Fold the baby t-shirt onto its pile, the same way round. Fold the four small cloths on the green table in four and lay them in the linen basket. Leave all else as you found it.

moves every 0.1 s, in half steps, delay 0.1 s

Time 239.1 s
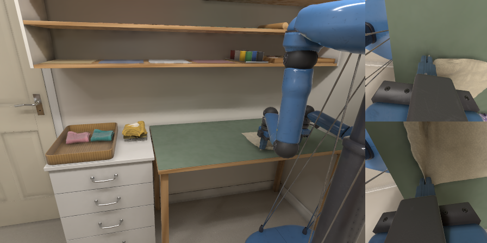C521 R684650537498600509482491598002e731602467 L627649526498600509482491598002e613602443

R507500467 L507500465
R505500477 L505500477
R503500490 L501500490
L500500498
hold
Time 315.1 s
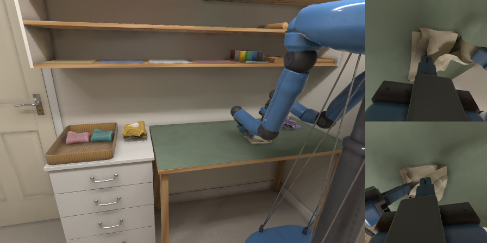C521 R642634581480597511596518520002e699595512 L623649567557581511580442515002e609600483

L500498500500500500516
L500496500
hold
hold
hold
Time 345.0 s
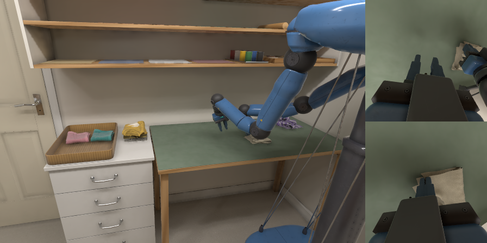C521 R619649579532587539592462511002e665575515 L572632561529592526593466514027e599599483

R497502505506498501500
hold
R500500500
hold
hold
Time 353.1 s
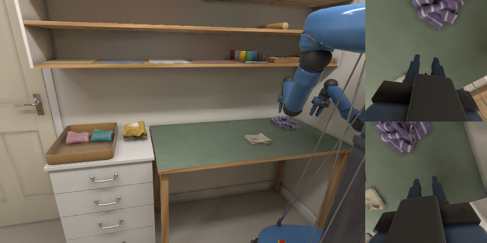C521 R736615590492597524599511487029e746597506 L691617607504600508573502432030e662582531

R527492522501502496500 L553494521495530507500
R527492522 L553496521497530508500
R525492519500502498500 L547496518497526506500
R522494515500502498503 L538496515497522505500
R518494514500502498500 L528498512499518504500
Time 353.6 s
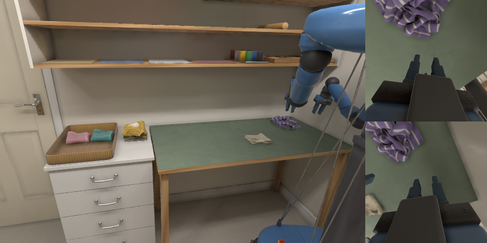C521 R743613595495597524599509486029e748595511 L705616612499600503553503415030e671571539

R511496509500502498500 L519498507501512504500
R505498503 L508498503500506502500
hold
hold
hold
hold
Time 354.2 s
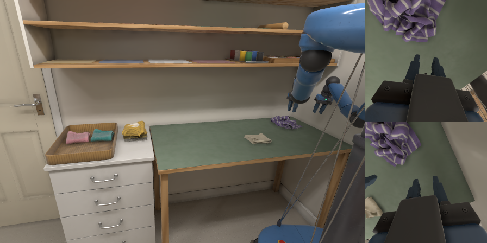C521 R744612597496597524599508485032e748594513 L707616613497600503548504412030e674569540

R500504500 L500504500
R500516500e500516500 L500516500e500516500
R500532498e500534500 L500532500e500534500
R500544498e500544498 L500544500e500544500
R500550500e499544496 L500550500e500544498
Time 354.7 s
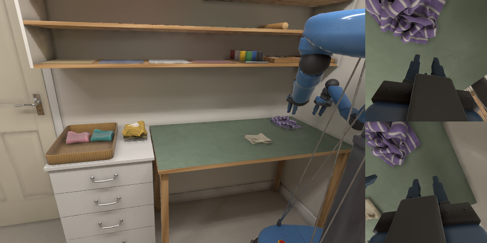C521 R744619597496597524599508485032e748600512 L707623613497600503548504412030e673575540

R500546500e500542498 L500546500e500542498
R500540500e500540500 L500540500e500540500
R500538500e500540500 L500538500e500540500
R500532500e500540502 L500532500e500540500
R500520500e499532506 L500520500e500534500
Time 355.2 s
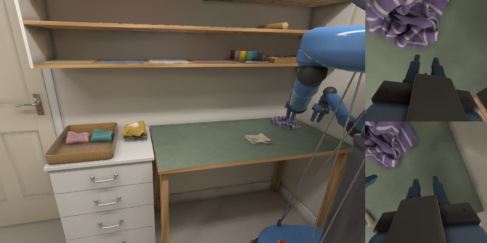C521 R745631597496597524599508485032e748612512 L707635613497600503548504412030e673586540

hold
hold
hold
hold
hold
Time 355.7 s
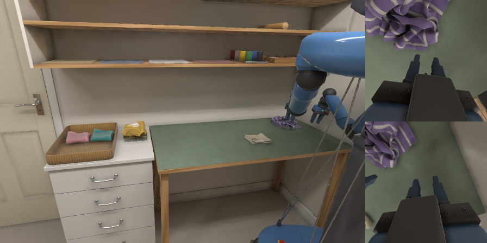C521 R745632597496597524599508485032e748614513 L707635613497600503548504412030e674588541

L501516504
L499530506500500498500
L497534508
L497534508
L497534508
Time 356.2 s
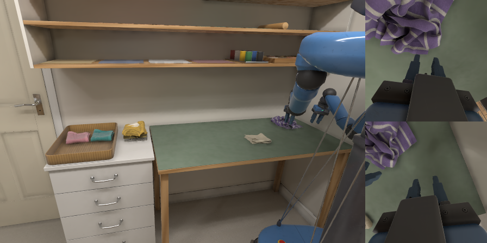C521 R745632597496597524599508485032e748614513 L707643615498600503548503412030e673587541

L497534506
L499532504
L500530502
L500524500
L500516500
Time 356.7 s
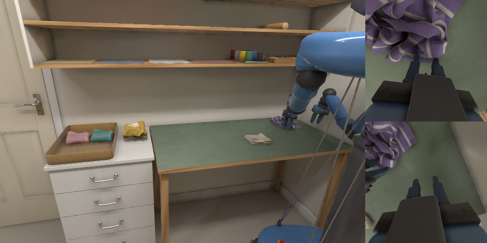C521 R745632597496597524599508485032e748614513 L707652616498600503548503412030e673586542

L500510500
L500508500
hold
L500502500
hold
hold
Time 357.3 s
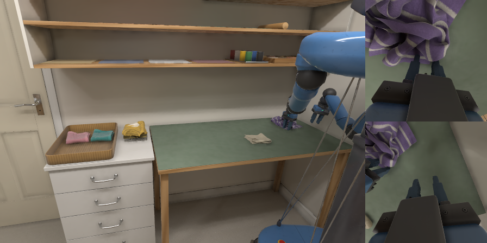C521 R745632597496597524599508485032e748614513 L707653616498600503548504412030e673585543

L500502500500500500496
hold
L500502500500500498493
hold
L498502502500500500489
L499502504
L499502504500500500495
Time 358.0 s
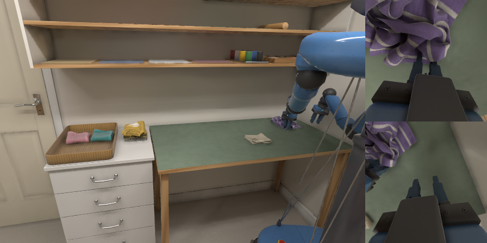C521 R745632597496597524599508485032e748614513 L707653616499600503548503412019e673585543

L497502505
L497502505500500500496
L497502505
L497502505500500500497
hold
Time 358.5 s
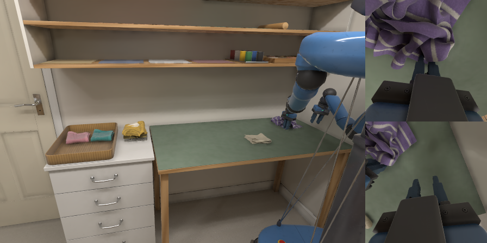C521 R745632597496597524599508485032e748614513 L706653617499600503548503412011e673584544

L497502505500500500495
L497502505
L497504505
L497506505
L497504505
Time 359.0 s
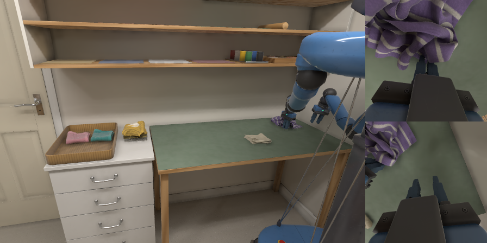C521 R745632597496597524599508485032e748614513 L706653618499600503548503412008e673583545

hold
hold
hold
L496500501
L492490497
L485484492500502502500
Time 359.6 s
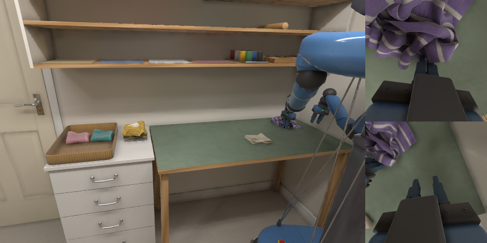C521 R745632597496597524599508485032e748614513 L706653618499600503548503412007e673583545

L484480490502506500495
L482480488502508500500
L478482489502508500500
L483488492502506500500
hold
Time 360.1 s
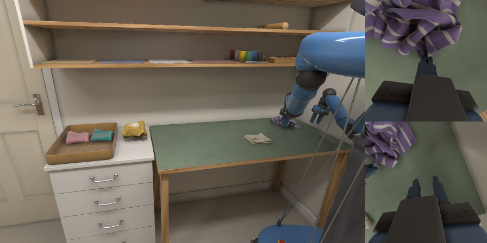C521 R744632597496597524599508485032e748614513 L700648616499600505543505410002e669592540

L500500498500502500500
hold
hold
L500498500
hold
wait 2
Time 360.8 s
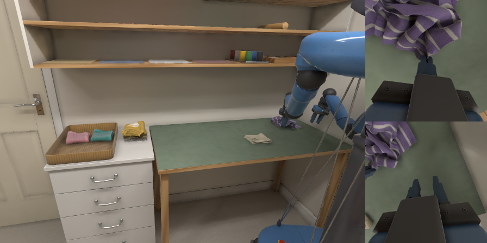C521 R745632597496597524599508485032e748614513 L700647616500600505542505409002e669592539

R499500508498506500500 L496498499500502500500
R497500521496514503500 L492498497500504500500
R495502533494522503500 L485498496500508498500
R494504541492528503500 L483496494502510498500
R494506541491530505500 L481496495502508498500
